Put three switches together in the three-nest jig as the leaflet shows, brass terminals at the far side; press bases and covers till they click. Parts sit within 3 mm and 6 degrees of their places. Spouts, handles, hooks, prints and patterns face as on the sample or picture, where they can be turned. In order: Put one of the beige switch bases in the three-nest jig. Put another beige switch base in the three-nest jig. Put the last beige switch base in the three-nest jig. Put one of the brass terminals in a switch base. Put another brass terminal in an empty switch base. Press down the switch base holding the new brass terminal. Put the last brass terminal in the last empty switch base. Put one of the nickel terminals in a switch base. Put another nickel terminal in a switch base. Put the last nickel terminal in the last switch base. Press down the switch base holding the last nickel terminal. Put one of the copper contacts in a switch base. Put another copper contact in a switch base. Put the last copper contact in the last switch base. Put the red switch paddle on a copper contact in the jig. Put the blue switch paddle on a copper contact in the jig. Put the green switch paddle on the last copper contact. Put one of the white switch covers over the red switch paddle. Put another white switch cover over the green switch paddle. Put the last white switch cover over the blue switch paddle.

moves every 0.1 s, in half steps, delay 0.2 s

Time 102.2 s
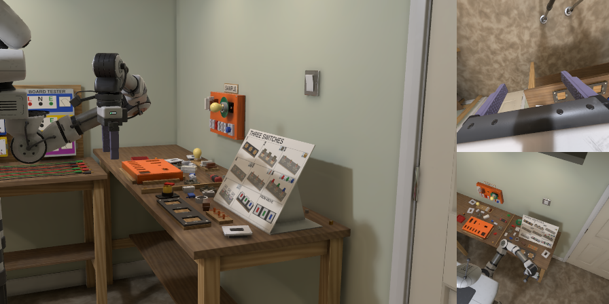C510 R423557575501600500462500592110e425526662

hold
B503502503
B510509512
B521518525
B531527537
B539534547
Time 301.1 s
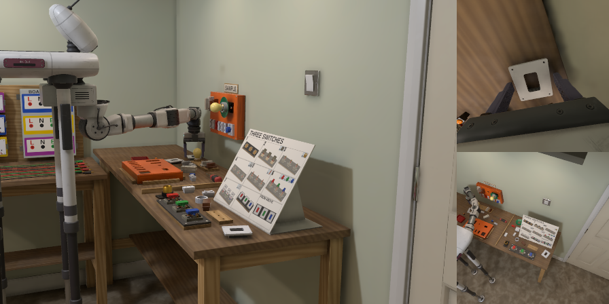C510 R460618905501600501598499518081e436557817

hold
hold
hold
R500500500500500500481
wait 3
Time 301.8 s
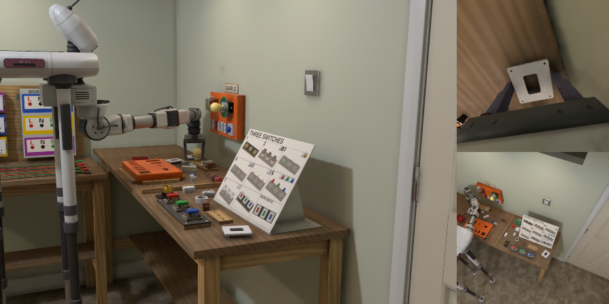C510 R460618905501600501598499518078e436558817

hold
hold
R500490500
R498470500
R486446494500504500500
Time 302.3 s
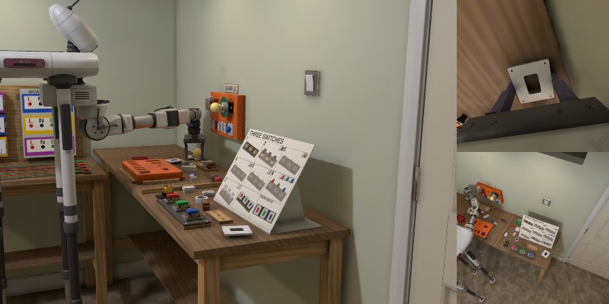C510 R460618905501600501598499518071e436557817

R463432483500508500500
R437440472500512500500
R413462461500514500500
R406484449498514500500
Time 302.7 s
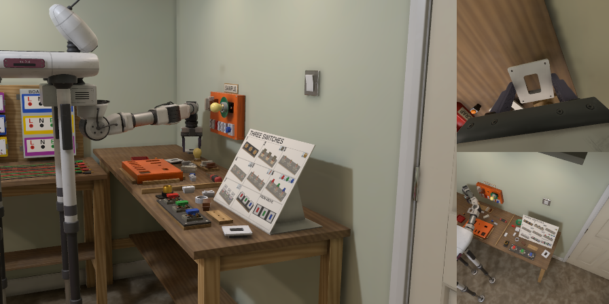C510 R451605901501600501599499512071e439550812

R408494437498516500500
R424496422500518502500
R443498406500520502500
R465498395500520502500
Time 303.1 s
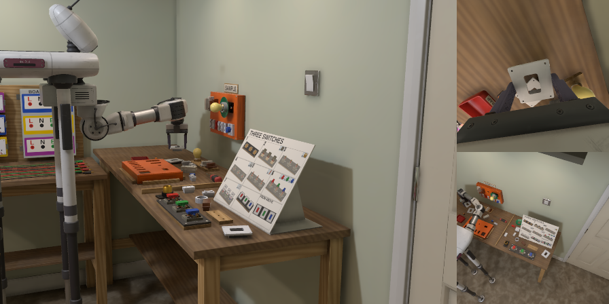C510 R435604890502600501600498502071e445546800

R481500389498520502500
R494500386498520502500
R502498386498522502500
R508498386500522502500e515498388
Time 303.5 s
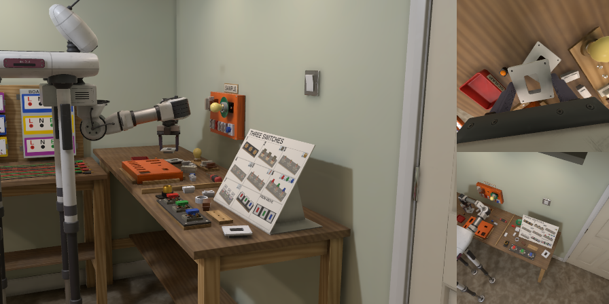C510 R430604868502600501599499488071e451542780

R514500386500522502500
R518500386500522500500
R522498387498522500500
R524498387498522500500
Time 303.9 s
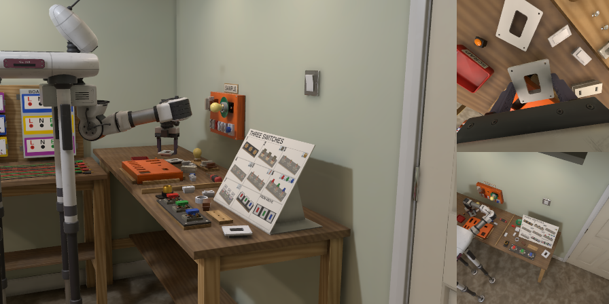C510 R432604842502600501596499471071e453541757

R523500389498522502500
R523500389500522502500
R521498389500522500500
R522498387500522500500
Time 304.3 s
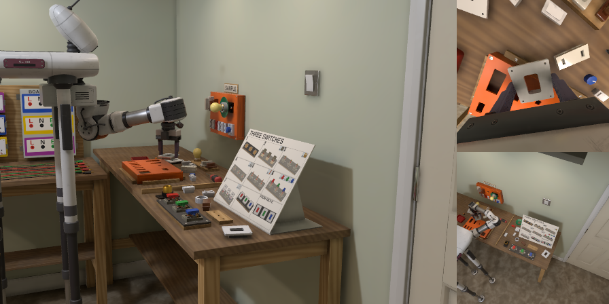C510 R436604821501600500591499458071e447540732

R521500389498522500500e442510386
R521500389498520502500
R521500389498518500500
R521500389500518500500
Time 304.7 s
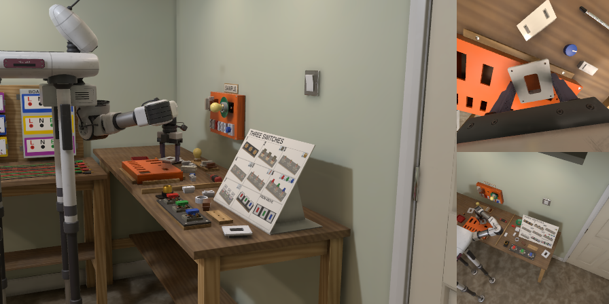C510 R439604798501600500583499445071e435542708

R523500389500518500500
R523500389500518500500
R521500389498516500500
R521500391498514500500
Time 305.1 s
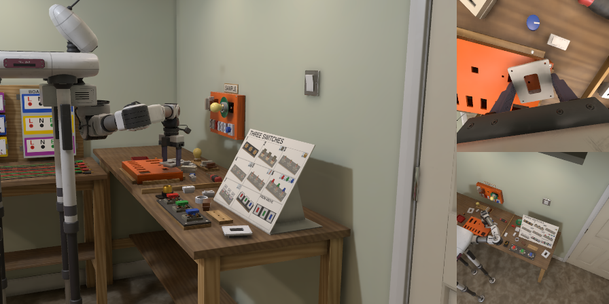C510 R444604775501600500576500435071e416544689

R521500397500512500500
R517500412500510500500
R512500436
R507500464498502500500
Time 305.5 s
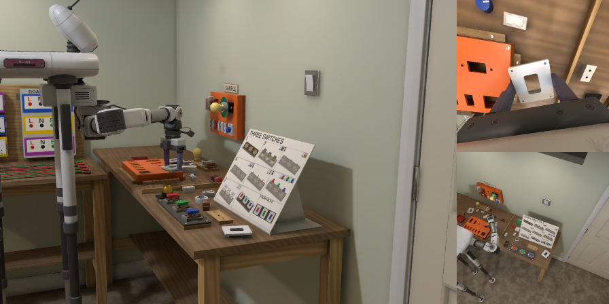C510 R447604754501600500570500428071e397547679

R504500484
hold
hold
hold
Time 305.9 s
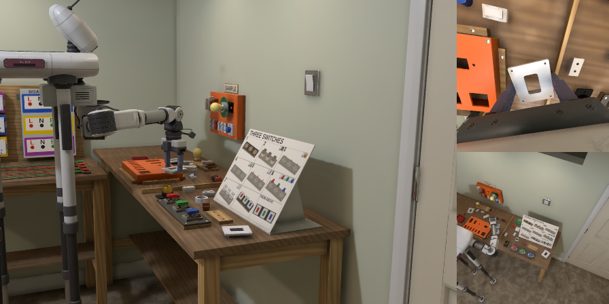C510 R448604749501600499569499428071e394547677

B500498496
B501491484
R500500500 B503482467
B504473451
B504467439
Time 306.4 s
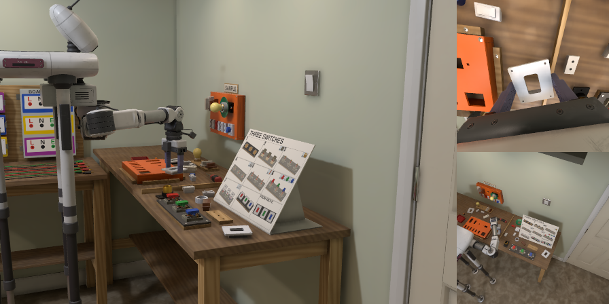C510 R450604741501600499566499425071e393547671

B504464432
B504464431
B504466436
B504471446
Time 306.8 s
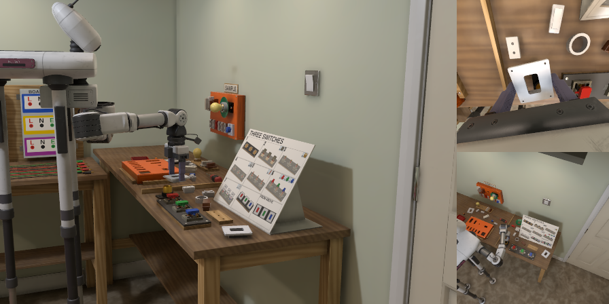C510 R455604697501600499549499413071e386547645

B503479460
B501489478
hold
hold
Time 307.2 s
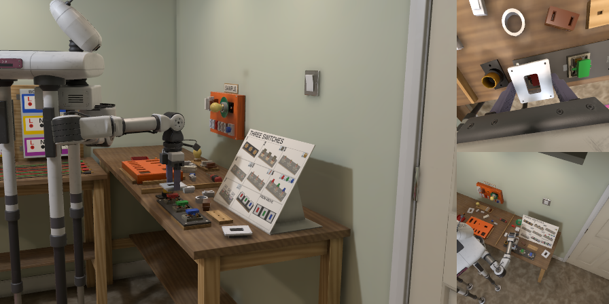C510 R454604676501600500540499408071e378547628

hold
hold
hold
hold
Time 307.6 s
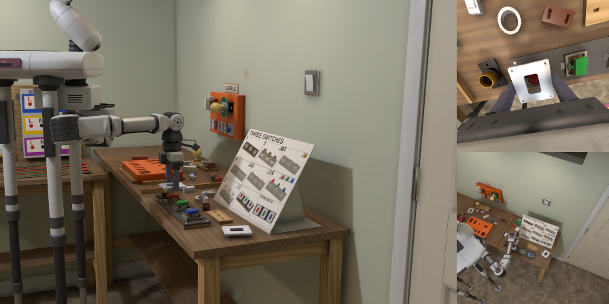C510 R454604677501600499540499408071e378547628

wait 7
R500500502
hold
hold
hold
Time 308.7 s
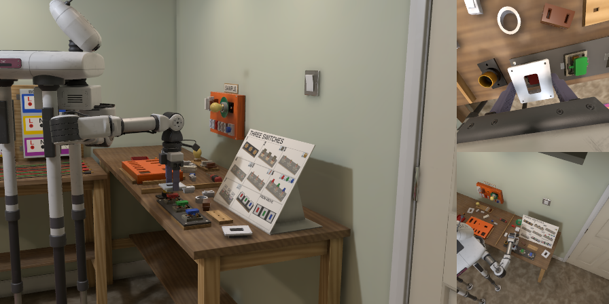C510 R454604677501600499540499408071e379547628

R500508502498500498500
R500514502496502498500
R500518502494502498500
R500514500
R500508500
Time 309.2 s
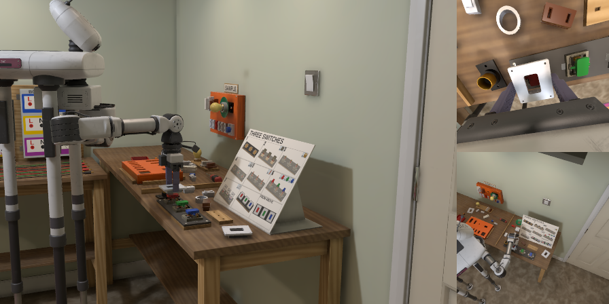C510 R454606678502600497539496408071e379547628

hold
hold
R500502500498500498500
R500504500494500498500
R498508502492500496500
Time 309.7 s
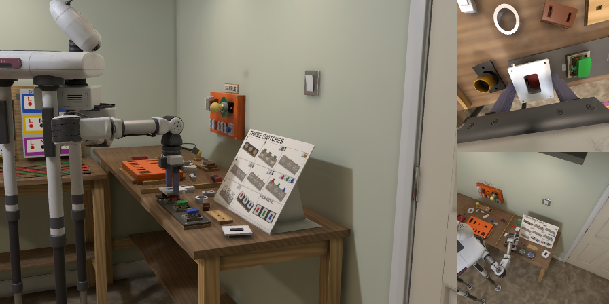C510 R454607678502600496539496408071e379547628

R498510504494500498500
R500512502
R502510498
R502504496
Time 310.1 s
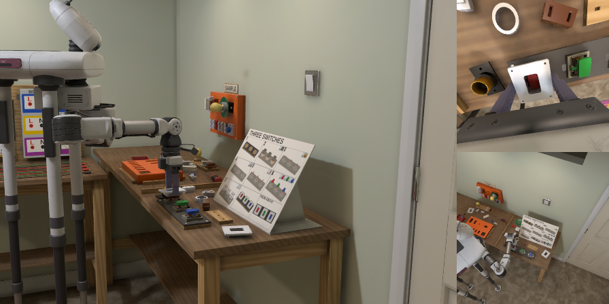C510 R454609678504600492539491408071e380547628

R500500496506500502500
R500500496514500506500
R502502498514500506500
R500502500
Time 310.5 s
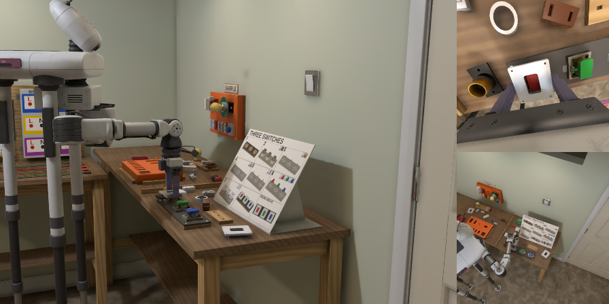C510 R454610677502600496539496408071e379549628

R500504502
R500506500
R500510500
R498510502
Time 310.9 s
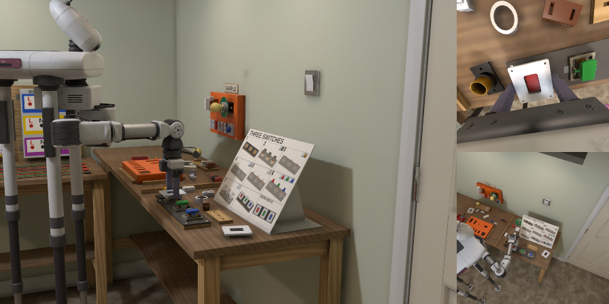C510 R454610677501600499539499408071e379550628

R498508502
hold
R500502502502500500500
hold
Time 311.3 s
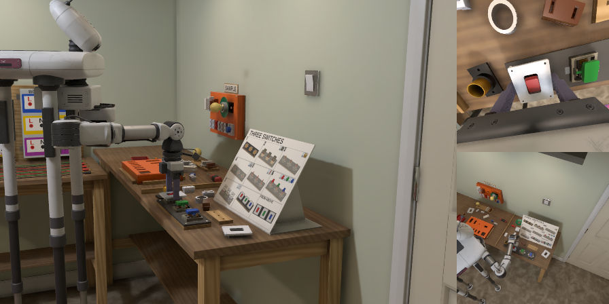C510 R454612677501600499539498408071e379550627

hold
R500484502
R500470500
R492458498
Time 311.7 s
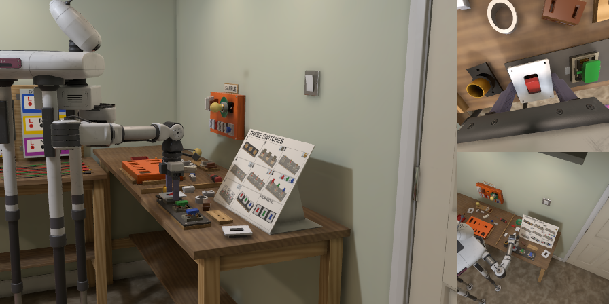C510 R454611677501600499539499408071e379550627

R484458494
R482478491
R484500494
R490508496
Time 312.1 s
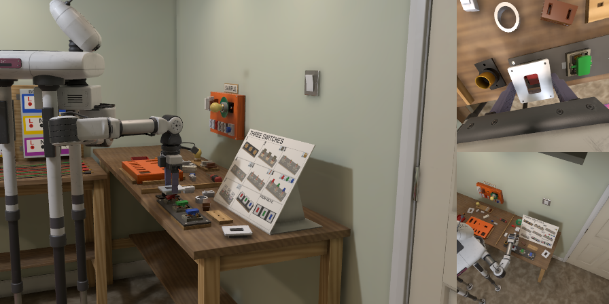C510 R452604676501600499539499408071e375547628

hold
hold
hold
R502502500
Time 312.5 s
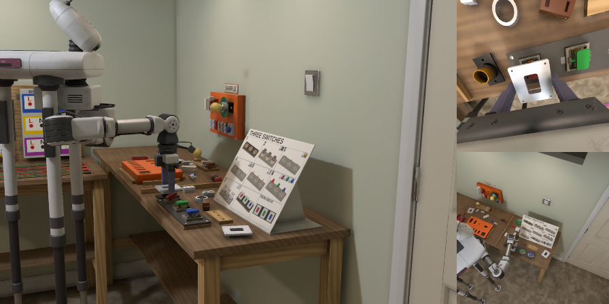C510 R450605676501600499539499408071e374548628

R500506500
R500508500
R500510500
R500508500
hold
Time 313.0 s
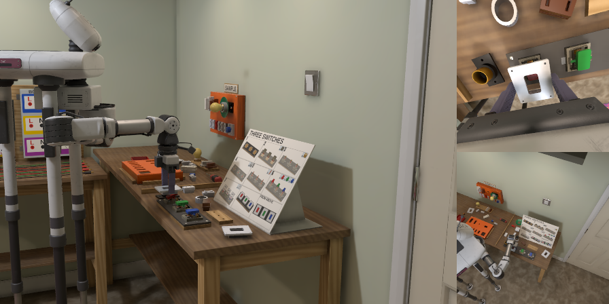C510 R450606676501600499539499408071e374548628

hold
hold
hold
hold
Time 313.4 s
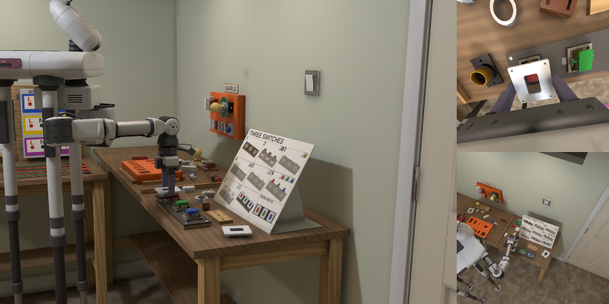C510 R450607676501600499539499408071e374548628

hold
R500496500
R502492500
R508492502
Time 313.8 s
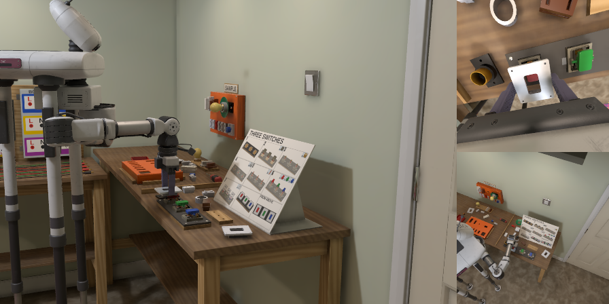C510 R450607676501600500539499408071e374548628

R514496506
R518502509
R516506508
R510504504
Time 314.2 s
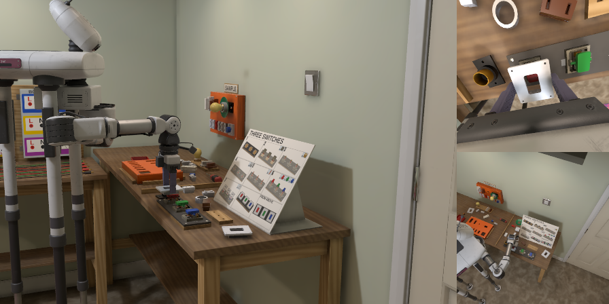C510 R452606677501600499539499408071e377548628

hold
hold
hold
hold
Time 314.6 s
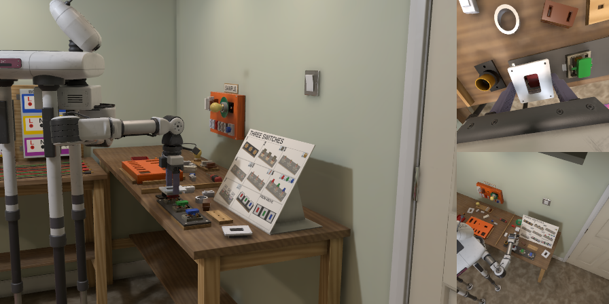C510 R454607677501600500539499408071e378548628

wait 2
R500502500498500500500
R500506502494500498500
R500510502490500496500
R500508502488500494500
R500508502490500496500
R498510502
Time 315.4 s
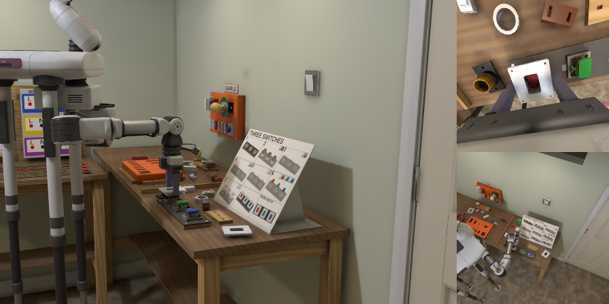C510 R454608677503600494539493408071e379546628

R500510500
R502504496
R502500496504500502500
R500500496512500504500
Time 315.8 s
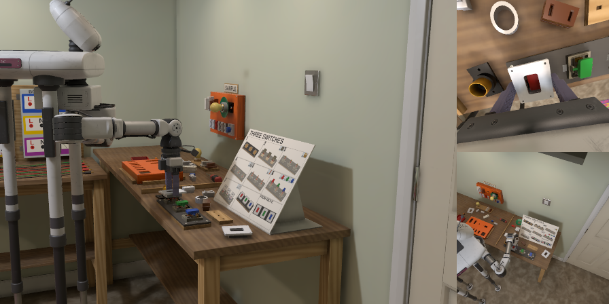C510 R454610678504600491539491408071e380546628

R500502498516500506500
hold
R500504500
R500506500500500500500
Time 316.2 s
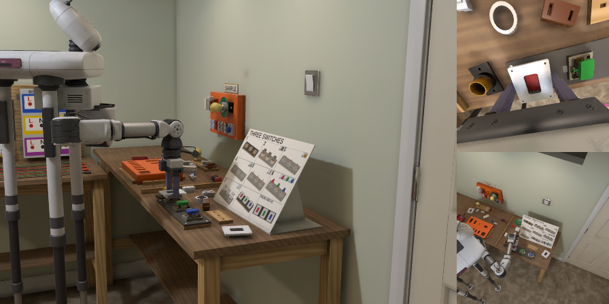C510 R454610677501600499539499408071e379549628

R500508500
R500510500
R500508502
R500504502
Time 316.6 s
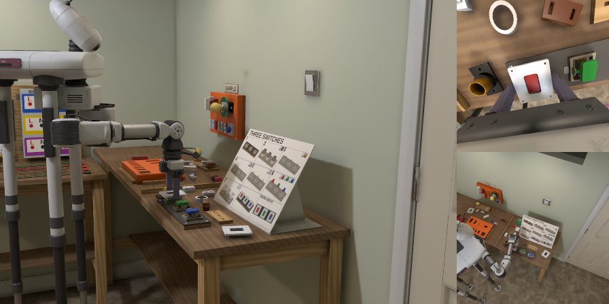C510 R454611677501600500539499408071e379550628

hold
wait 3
R500506500
R500514500
R500520500
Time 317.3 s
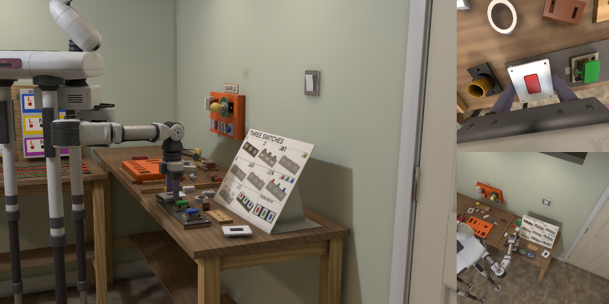C510 R454612677501600499539499408071e379550627

R500526500
R500526502
hold
R500514500
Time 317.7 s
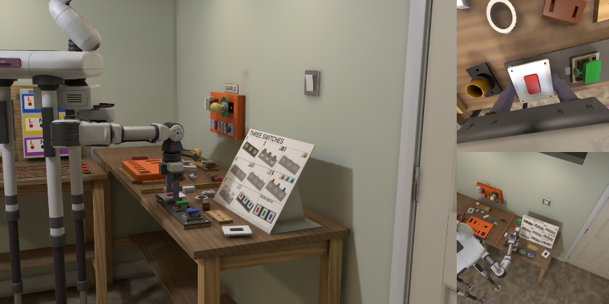C510 R454613677501600499539499408071e379550627

R500504500
R500502500
hold
hold
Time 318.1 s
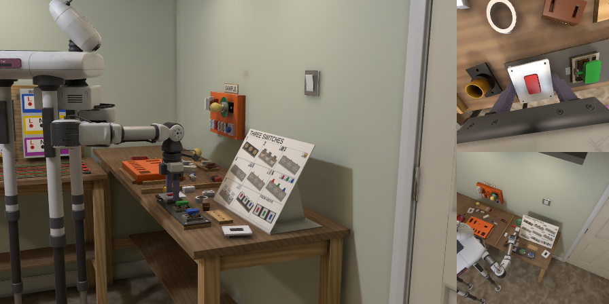C510 R454613677501600499539499408071e379550627

hold
hold
R500500500500500500510
hold
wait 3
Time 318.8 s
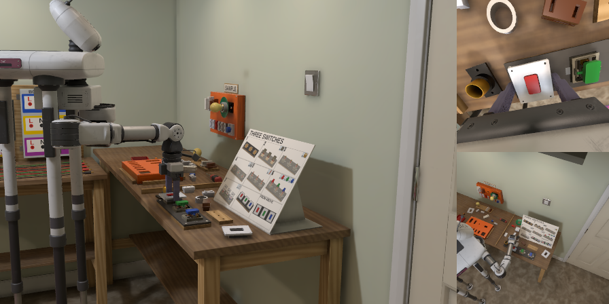C510 R454613677501600499539499408081e379550627

hold
R500490504
R502472506
R501460528
R502460564
R501472594500498500500
